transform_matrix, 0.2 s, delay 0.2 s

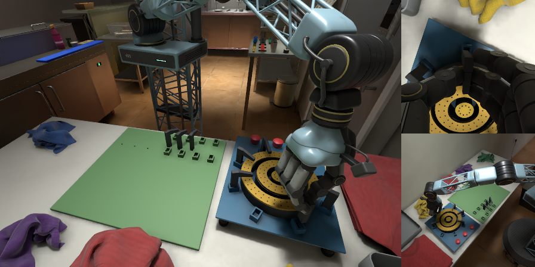R 548 812 158, 15 6 -99, 54 -84 4, 5, tips 0 -17 175, 30 14 178, 0 12 178, -30 11 178. Camera 889 744 533, -70 -39 -60, -47 88 -3
matrix: 0.826 0.543 0.151 0.548 0.541 -0.839 0.055 0.812 0.157 0.036 -0.987 0.158; gripper: 0.005; thumb: 0.000 -0.017 0.175; index: 0.030 0.014 0.178; middle: 0.000 0.012 0.178; ring: -0.030 0.011 0.178

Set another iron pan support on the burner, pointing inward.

matrix: 0.825 0.543 0.155 0.549 0.540 -0.839 0.063 0.812 0.164 0.032 -0.986 0.156; gripper: 0.000; thumb: 0.000 -0.003 0.169; index: 0.030 0.007 0.175; middle: 0.000 0.004 0.175; ring: -0.030 0.005 0.175
